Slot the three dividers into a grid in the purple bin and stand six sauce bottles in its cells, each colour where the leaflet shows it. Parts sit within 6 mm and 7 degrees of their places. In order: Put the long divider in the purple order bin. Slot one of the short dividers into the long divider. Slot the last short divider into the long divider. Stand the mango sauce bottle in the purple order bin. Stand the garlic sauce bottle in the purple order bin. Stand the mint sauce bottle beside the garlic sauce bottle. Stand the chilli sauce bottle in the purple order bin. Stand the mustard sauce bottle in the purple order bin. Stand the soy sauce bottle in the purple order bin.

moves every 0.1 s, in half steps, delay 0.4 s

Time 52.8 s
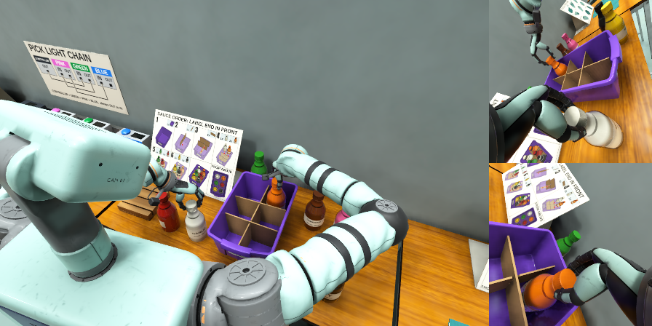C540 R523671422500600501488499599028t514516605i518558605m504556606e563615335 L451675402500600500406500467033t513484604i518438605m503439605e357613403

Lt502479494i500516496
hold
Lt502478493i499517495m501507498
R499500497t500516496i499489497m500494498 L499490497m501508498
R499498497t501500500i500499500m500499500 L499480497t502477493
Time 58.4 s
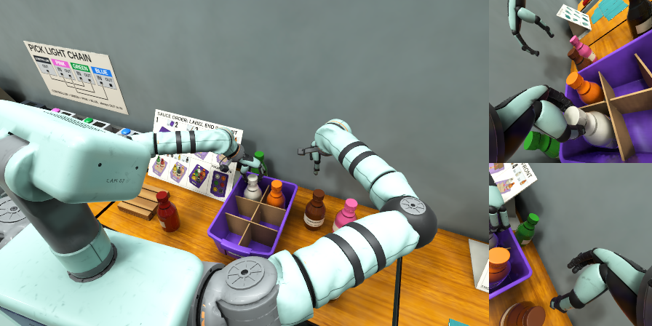C540 R552651421500600500508500600058t512504605i518575606m504575605e568604326 L502674429500600502401501487029t513481604i517440605m503440605e410619404

R462510537 Lt500501500i500498500m500498500
R444516553501502498500 L498496499t500501500i500497500m500497500
R431520565 L496484499t500506499i500495500m500494500
R424522571 L493472497t500511499i500490500m500489500
R422524572 L474458494t500513499i500489500m500488500
R422524572503502499500 L453450488500502500500t500508500i500492500m500493500e448464516
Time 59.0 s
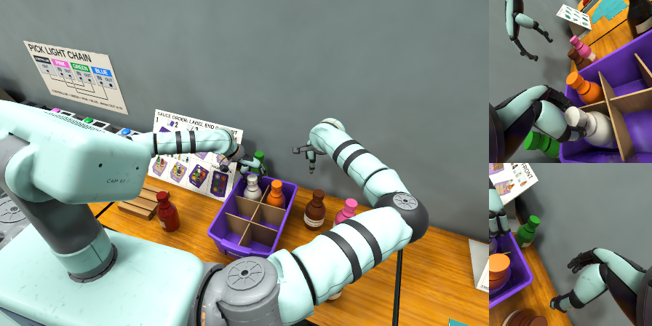C540 R548652426500600499508501600058t512504605i518575606m504575605e565605331 L502674429500600502401500487034t512485605i517438605m503439605e410619404

R423522570 L426462481t500503500e426468518
R423522570 L401482478498502499500e402482515
R429518566503502499500 L391492476
R439520557 L389500475497504501500t500499501
R453512542 L391502476
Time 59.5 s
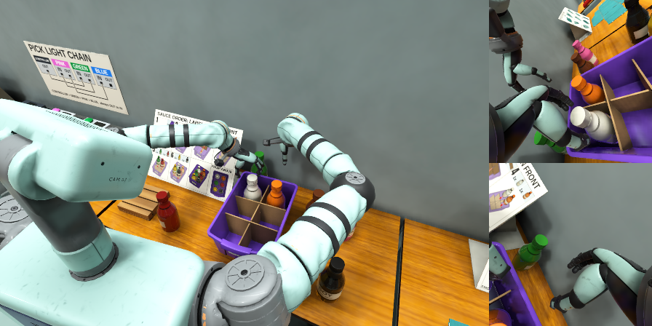C540 R529660446500600499509501600058t512504605i518575606m504575605e550611352 L497666428501600502401501488058t512497604i517426606m503426605e403613407

R470508527 L394504475
R486502514 L396504474497502503500
R495498502 L396504474497504503500
R499498497 L394506473
L396506474499504502500
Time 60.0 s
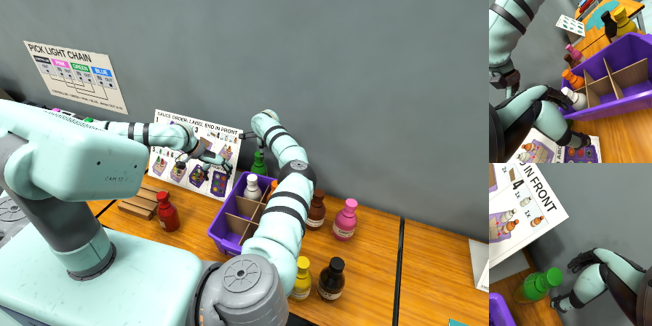C540 R511666463500600499510501599058t512504605i518575606m504575605e525616367 L469664423502600502401502490059t512496605i517425606m503426605e374609408

R500496496 L406504478
L417504480
L439502485
L459500490497502501500
L477498493
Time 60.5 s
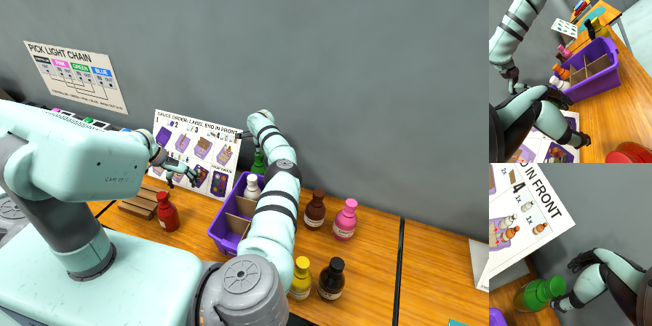C540 R509667465500600500510500599058t512504605i518575606m504575605e519616369 L440666416501600501400501492058t512496605i517425606m503426605e347608398

L490498494
hold
hold
hold
hold
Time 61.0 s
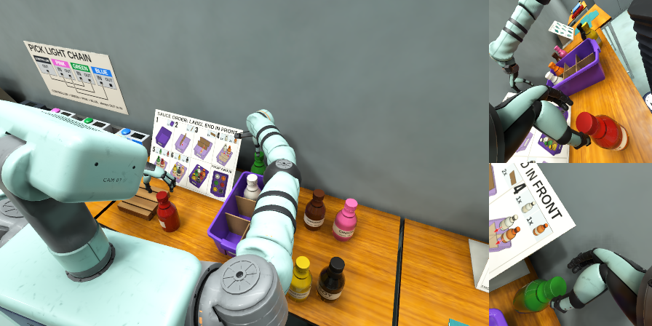C540 R509667465501600500510500599058t512504605i518575606m504575605e519616369 L425667413501600500400501493058t512496605i517425606m503426605e335605389

R502496494
R505496493 L505498498
R505496493 L506498496
hold
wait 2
R502504494t500503500i500498500m500497500
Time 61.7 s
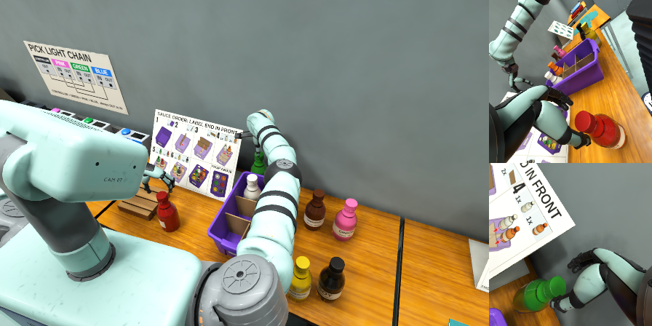C540 R509667465501600500510500599058t512504605i518575606m504575605e519616369 L424667413501600500400501493058t512496605i517425606m503426605e335605388

R503514493t500505500i500496500m500495500
R503524493m500495500
R503532493t500504500i500496500m500495500
R503528493t500504500i500496500m500495500
R502518494t500504500i500495500m500495500
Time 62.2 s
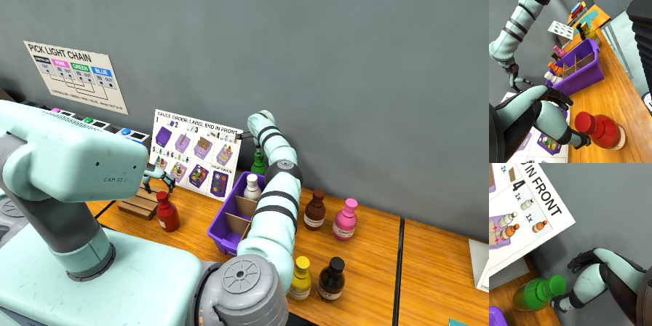C540 R510668465501600500510500599056t512505605i518574606m504574605e519617369 L424667413501600500400501493058t512496605i517425606m503426605e335605388

Rt500504500i500495500m500495500
R500500496t500504500i500495500m500495500
Rt500504500i500495500m500495500
R500496494501498503500t500504500i500494500m500495500
Rt500504500i500494500m500495500
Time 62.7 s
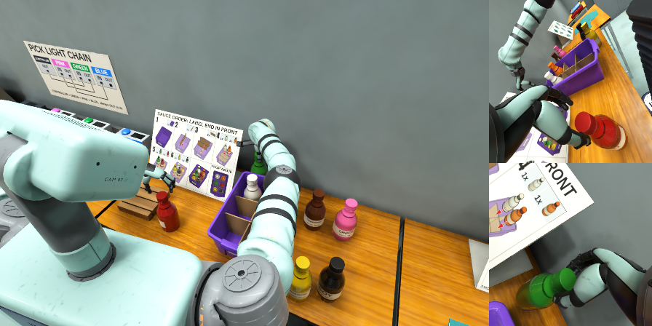C540 R510675465501600500510500599042t513511605i518567606m504566605e519621369 L425667413501600500400501493058t512496605i517425606m503426605e335605388

R502496494500500500500t500504500i500499500m500495500
Rt500505499i499496499m500498499
Rt501516496i499489497m500496498
Rt502527492i499481495m500492497
Rt503529490i499480493m500490496
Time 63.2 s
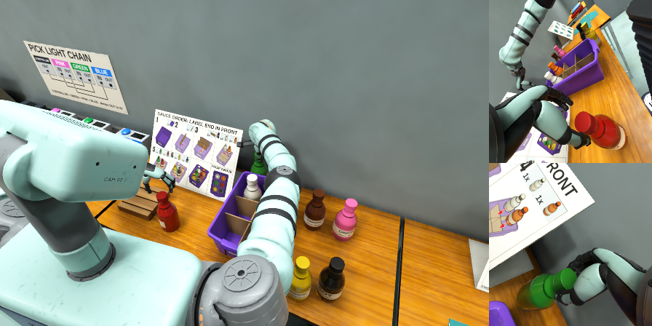C540 R510675465500600500509500600032t513515605i518561606m504559606e519621368 L425667413501600500400501493058t512496605i517425606m503426605e335605388

Rt503529490i499479493m500489496
Ri499479493
R501494496m501490497
R500484496
R500472494
R502448494500498500500
R500426494500494500500 L501496496
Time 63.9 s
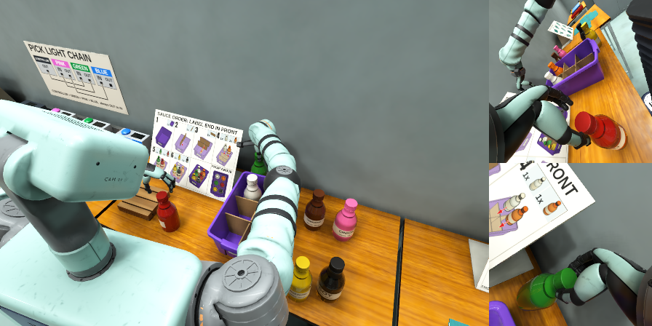C540 R510675465500600500510500600028t513518604i517560605m503558605e519621368 L425667413501600500400501493058t512496605i517425606m503426605e335605388

R499406491502490501500
R500394489502488501500e515450500
R498390484500486500500e512448496
R495394474500486500500e519452495
R490400460500484500500e537452482
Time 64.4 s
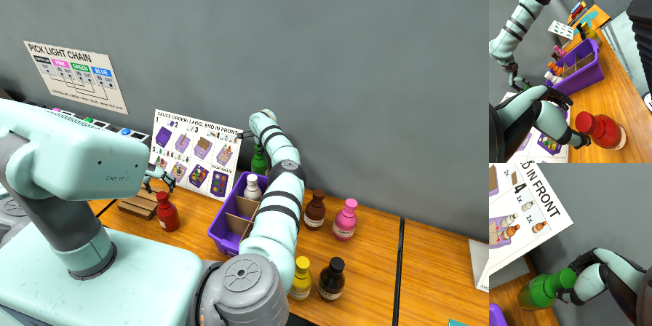C540 R510664465500600500507500600028t513518604i517560605m504558605e521617368 L425667413501600500400501493058t512496605i517425606m503426605e335605388

R485410445500484500500e550454472
R481428428500484500500 Le505498504
R476442413499484502500e559474459
R476456404499484502500 Le507498505
R473476399497484501500
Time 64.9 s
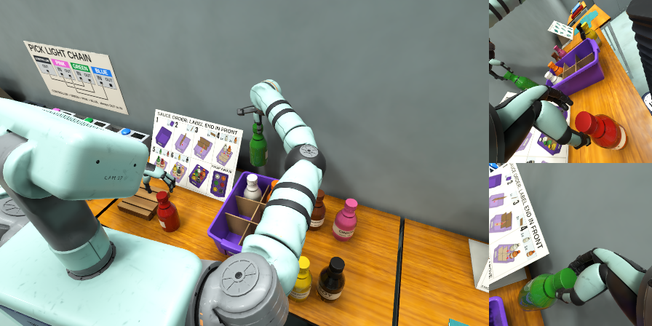C540 R508637459501600501493499600028t513518604i517560605m504558605e530603365 L425667413501600500400501493058t512496605i517425606m503426605e335605388

R473468401497484501500
R471486400497484501500t502529490
R470494402497486501500
R472506407497486501500
R478524425497488501500
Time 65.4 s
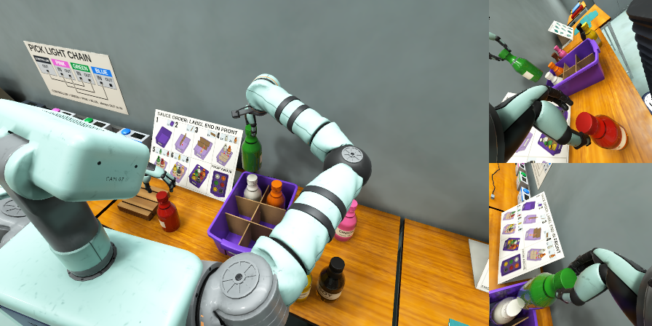C540 R501626435501600502478498598028t513518604i517560605m504558605e547595352 L425667413501600500400501493058t512496605i517425606m503426605e335604388

R485538447497490501500
R490540470497492501500
R496530488
R498516493500498500500
R500506496500498500500
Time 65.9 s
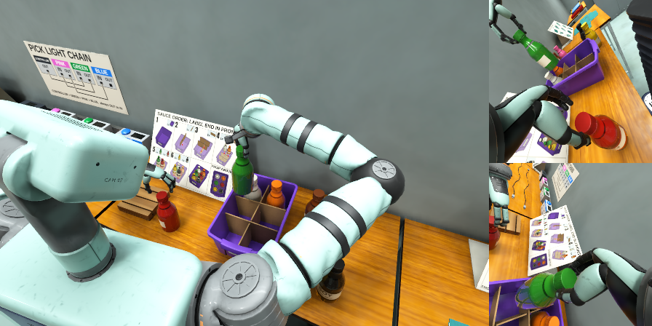C540 R494629412501600502466498594028t512518604i517560605m504558605e557593341 L425667413501600500400501493058t512496605i517425606m503426605e335605389

hold
hold
hold
hold
hold
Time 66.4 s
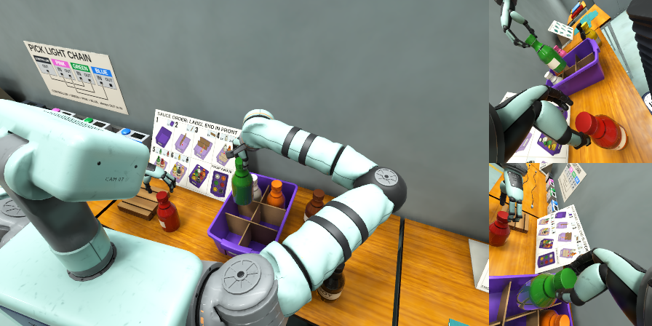C540 R494636409501600501463499593028t512518604i517560605m504558605e559598340 L425667413501600500400501493058t512496605i517425606m503426605e335605389

hold
R499494497
hold
R499494497
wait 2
R499504497 L500504496i500502500m501503501
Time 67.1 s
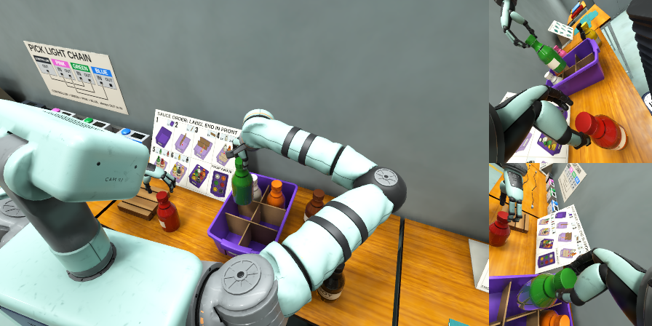C540 R494636409500600501463499593028t512518604i517560605m504558605e559598340 L425667413501600500400501493058t512496605i517425606m503426605e335605389

R499516497 L500512496t500497500i500504500m501505501
R501534498 L499522497501498503500m500505500
R503552499 L499530497i500504500m500505500
R501564498 L501526498t500497500i500504500m500506500
R501570498 L501516498i500504500m500505500
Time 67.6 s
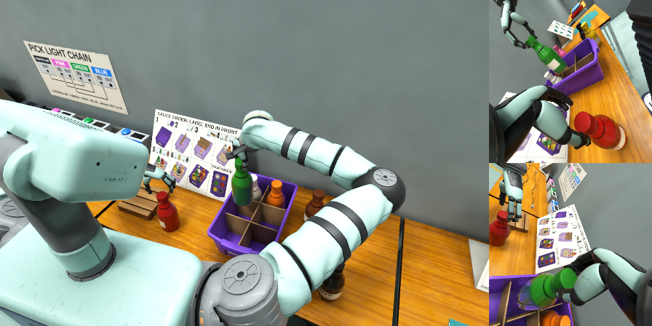C540 R493638410500600501463499593028t512518604i517560605m504558605e559598340 L425668413501600500400501493057t512496605i517426606m503427605e335605389

R500572496 Lt500497500i500504500m500506500
R500570496 Lt500497500i500505500m500506500
R500562496 Li501505500m500506500
R500554496 Lt500496500i501506500m500506500
R500538496 Lt500496500i500506500m500506500
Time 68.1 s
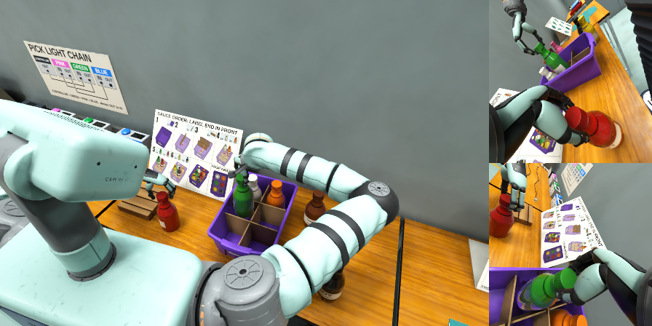C540 R494656410500600501463499593028t512518604i517560605m504558605e560608341 L425675413499600500400499492046t512492605i517432606m504435606e336609390

R499522497 L499498497t500496500i500506500m500501500
R499512497 Lt500495499i500506499m500499499
R499508497 Lt500498500i500502500m500503499
Lt501488498i499508498m500507498
R500498496 Lt502478495i499514496m500511497
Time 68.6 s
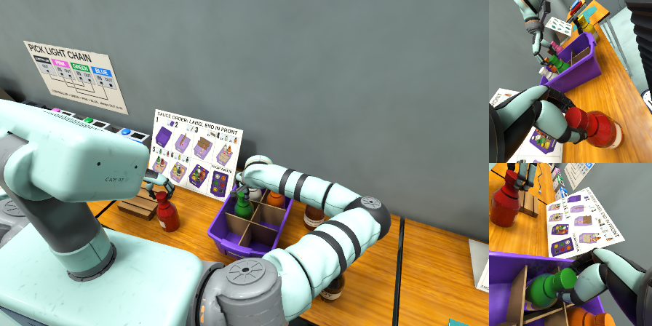C540 R494672410500600501463499593028t512518604i517560605m504558605e559620340 L425675413499600500400499492034t512487605i518440606m503443606e336609390

L501498498t502473492i499517494m500511496
R501498498 Lt502473492
Lt502472492i499518494m501512496
hold
Lt503471492i500519494
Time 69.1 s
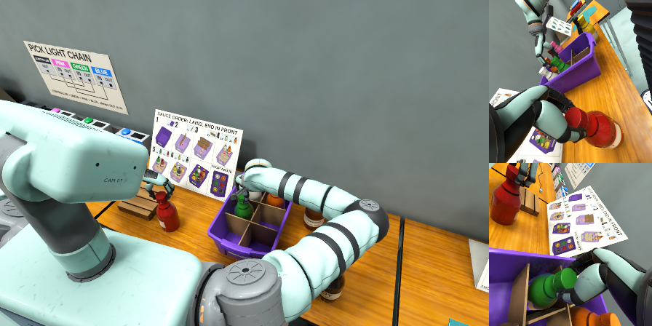C540 R494674410501600501463499593028t512518604i517560605m504558605e559621340 L425675413500600500400500492030t513485605i518442605m503444605e336609390

Lt503470491
L498498499t503470490i500519493
Lt502469490m501512495
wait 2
Rt500515496i501489497m500495498 L499486497
Rt500499500i500499500m500499500 L501472496
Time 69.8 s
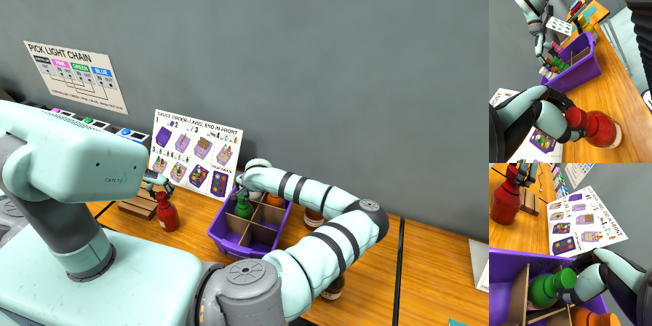C540 R494674410500600501463499593028t512518604i517560605m504558605e559621340 L424675413500600500400500492029t513485605i519443605m503444606e336609390

Ri500501500m500501500 L510448496
Rt500499500i499502500m500502500 L519426495
Rt500499500i499503500m500503500 L540416490
R501494496t500499500i499503500m500503500 L561416488
R501484496t501493500i500508500m500509500 L574422486
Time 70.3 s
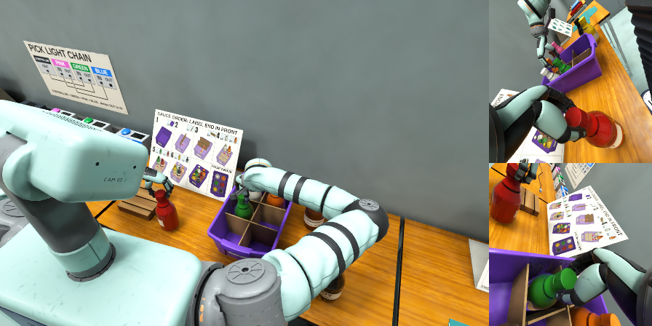C540 R494674410501600501463499593031t512515604i518560605m503558605e559621340 L425672413500600500400500492029t512485605i519443605m504444606e336608389

R504472495t501489500i501513500m500513500 L583430486501498498500t504469490
R517458485500494500500i501511500m500512500 L586436485e571470537
R531450469500488500500i501505500 L588440485e577470535
R553462448500480500500t500498500 L589442482e583472531
R572478432499474502500 L592442480e585472525
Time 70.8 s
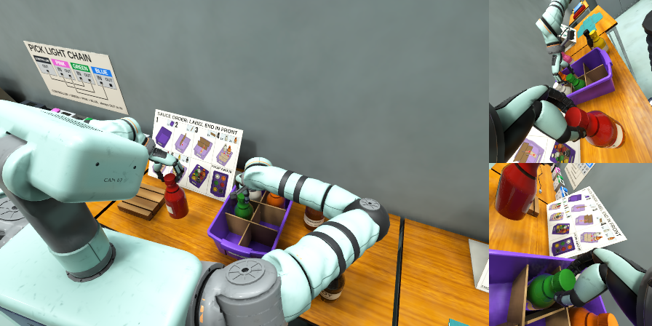C540 R494672410500600501463499593042t512511605i517567605m503565605e559621340 L439651411499600500400499492029t512485605i519443605m504444606e343600395

R581492425499472502500 L592444480503498499500e590470518
R583500425498470499500 L591446482e588468511
R581502427498468499500 L589448486501498498500
R576504427497468501500 L589452486
R571504423497468501500 L591460487
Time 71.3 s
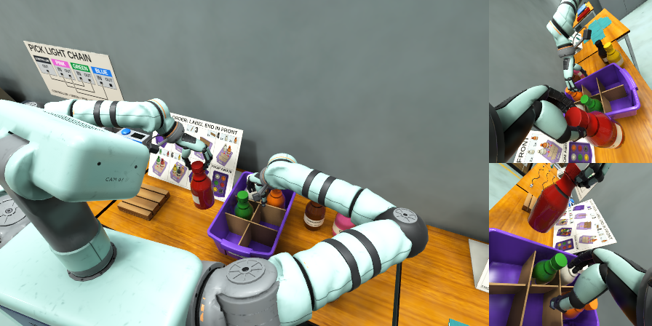C540 R507664398500600502448499585058t513504605i518574605m503574605e568612326 L464637408500600500400500491029t513485605i519443605m504444606e365592404

R564504416498468499500 L594468486
R544504406498470499500 L594488486t505469490i497519493
R523504399498472499500 L592510485501498496500
R506504403498474499500 L579526486
R495504414498478499500 L560534489
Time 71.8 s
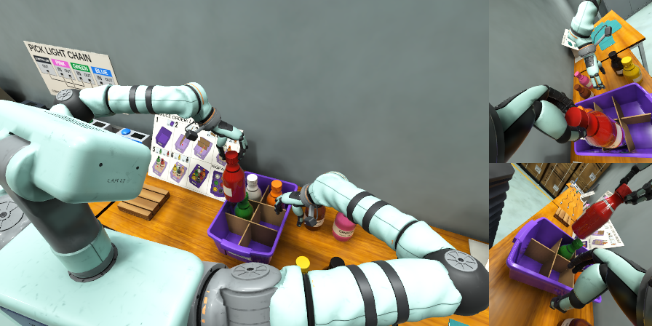C540 R529665378499600501425499566058t513504605i518574605m503574605e574605300 L491625404499600500401499490029t513485605i519443605m504444606e391584405

R494500435497484501500 L534534496
R494498455497490501500 L513528501t500469489m500511496
R495500474498494499500 L501518503503498499500
R495500485498496499500 L498508499t499469490
hold
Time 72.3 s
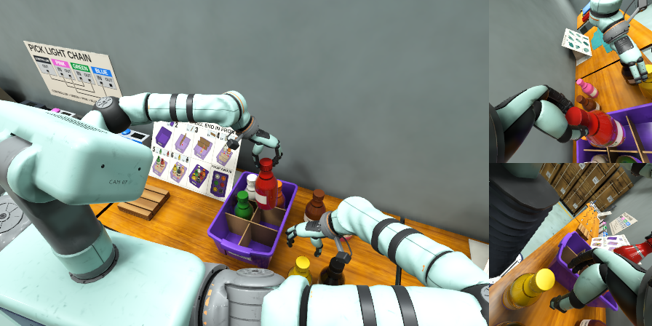C540 R534667353500600501412499547058t513504605i518574605m503574605e570594281 L513632400500600501401500489029t516485605i516443605m504445605e415588400

hold
Lt498469490i501520493
hold
R496496499 L494494500
hold
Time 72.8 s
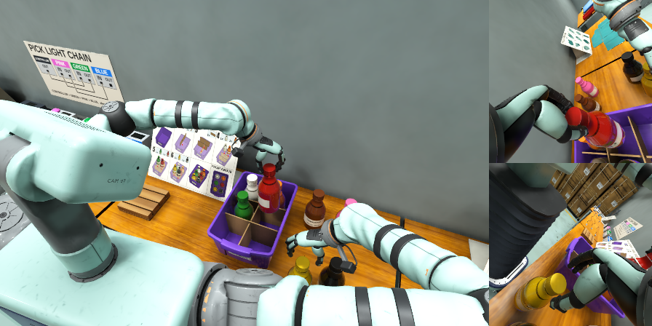C540 R534667348500600500410500543058t513504605i518574605m503574605e569590277 L515636401500600502401500488029t516485605i516443605m503445606e417591400

R494496500
R494496500
hold
hold
R494504498t500503500i500498500m500497500 L497502497
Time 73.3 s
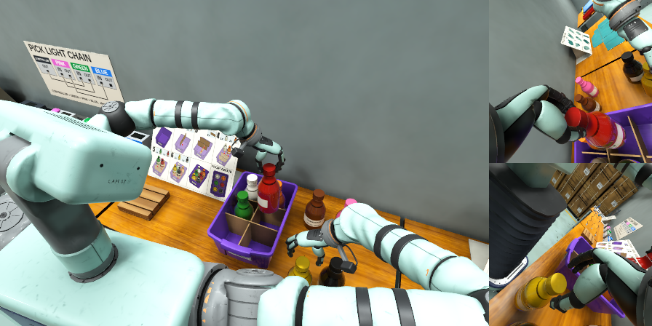C540 R534667348500600500410500543058t513504605i518574605m503574605e569590277 L514636401500600502401501488029t512485604i518443605m503444606e417591400

R494512498t500505500i500496500m500495500 L496514499
R494522498i500496500 L497534501
R494530498t500505500i500495500m500495500 L498552499e507530503
R496526499t500504500i500496500m500495500 L498564499e507532503
R496516499t500504500i500495500m500495500 L496570499e507542503
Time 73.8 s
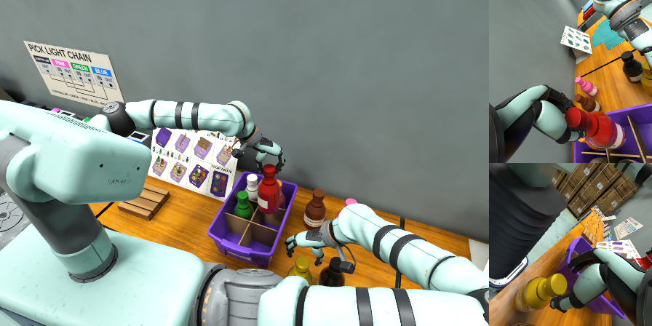C540 R533668348500600500410500543056t513505605i518574605m503573605e569591278 L514638401500600502401500488029t512485604i518443605m503444606e417591400

R496504499t500504500i500495500m500495500 L496570499e506544502
Rt500504500i500495500m500495500 L495572496e506544500
Rt500504500i500495500m500495500 L495562496e507540498
Rt500504500i500495500m500495500 L496550499e508532497
Rt500501500i500494500m500494500 L497536497
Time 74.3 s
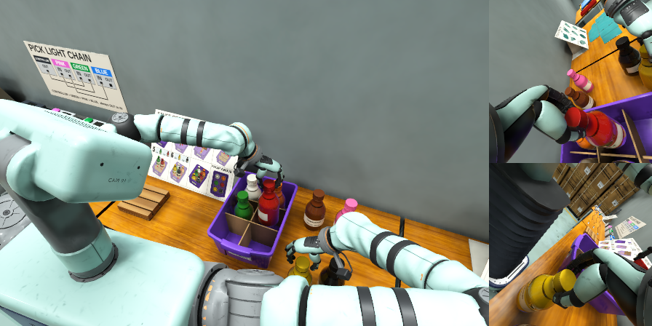C540 R533675349500600500410500543042t513511605i518567605m503566605e571595280 L515656401500600501401500488029t512485604i518443605m503444606e418600401

Rt500499500i500494500m500495500 L497522497
Rt500501500i500498500m500499500 L496512499
R497498497t501514498i500493498m500497499 L496506499
Rt502526494i499487496m500494498 L497502497
Rt503532490i499481493m500491496
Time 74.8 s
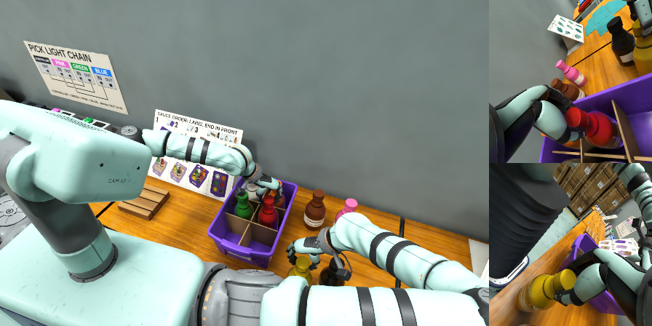C540 R533675349500600500410500543033t513514605i518560606m503558606e571595280 L515672401500600502401500488029t512485604i518443605m503444606e419610401

Rt503530490
Rt503531490i499479493m501488496 Lt503470490m501513494
R496494500 L496500500t502476494i499515495m501510496
R496484500 L496498500t501492499i500505499m500503499
R496470499 L496496499t499500500i500499500m500499500
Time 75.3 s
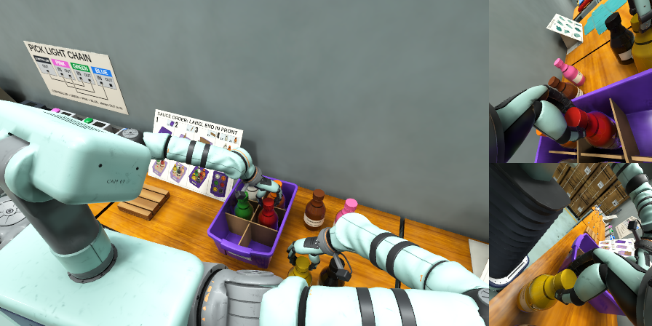C540 R533675348500600500410500543029t512517604i518559605m503558605e571595280 L515674401500600502401501488029t512485604i518443605m503444606e420612401

R498444499 L496496499t500501500i500498500m500498500
R497422503 Lt500501500i500498500m500498500
R491402512 Lt500501500i500498500m500498500
R489392523500498500500 L496494499t500504499i500495500m500494500
R489400545 L496484499t500507499i500489499m500488499
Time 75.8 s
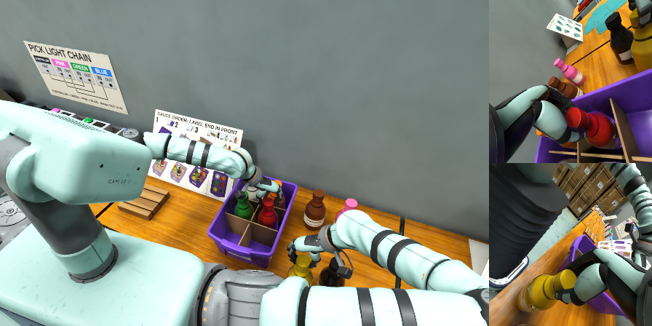C540 R533671348500600500410500543029t512516605i518558605m503557606e570594279 L515674401500600502401500488032t512487605i518442605m503443606e420612401

R485414565500498500500 L494474500t500510500i500486500m500484499
R477436579 L480466513t501506500m500488499
R465454587 L460458529m500494500
R441462578503498499500 L438458542498498499500
R415464561e500522597 L421460553498496499500
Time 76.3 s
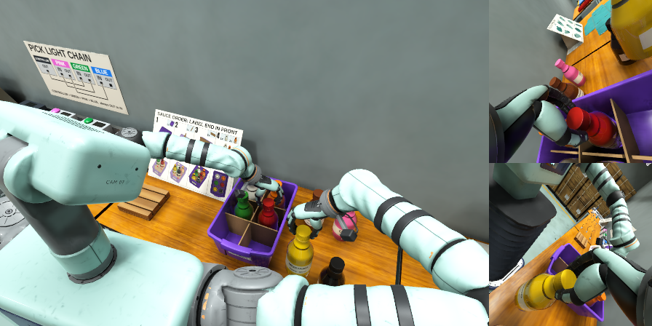C540 R531646356500600500409500542029t512516605i518558605m503557606e568588278 L514672401500600502401501488046t512492604i518433605m503434606e419611401

R400466546e494512592 L413462556497496501500
R397470537503498499500e484506595 L414462554
R398472535e478502593 L418460556500498500500
R401482534e469502595 L422466555497496501500
R409490533e467498584 L430466552497496501500
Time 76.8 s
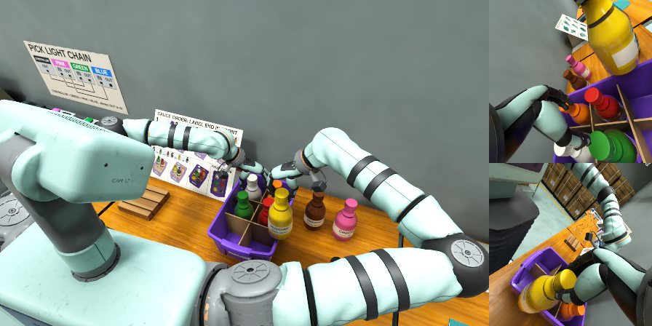C540 R517636377501600500409501541029t512516605i518558605m503557606e573599304 L501662412501600501401501486059t513496604i518425606m503425605e406605406

R422502529502498501500 L440472543
R443514518 L454480529
R467520506 L469484518499498502500
R487516499 L484488509
R497506497 L493492502
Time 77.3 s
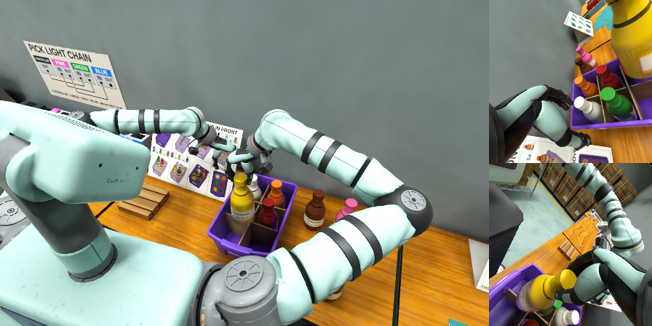C540 R491632387501600500408501540029t512516605i518558605m503557606e566600329 L480653427501600500401501484059t513496604i518425606m503425605e386602408

R500500496
hold
hold
hold
hold
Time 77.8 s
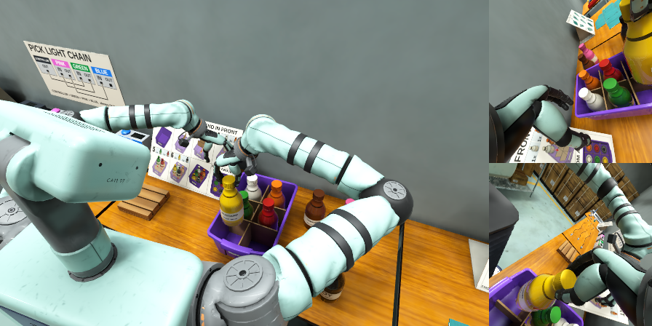C540 R485636389501600501408501539029t512516605i518558605m503557606e562602336 L474650432500600499401500483059t513496604i518425606m503425605e381601408

hold
R500494496 L497496497
hold
R500494496
hold
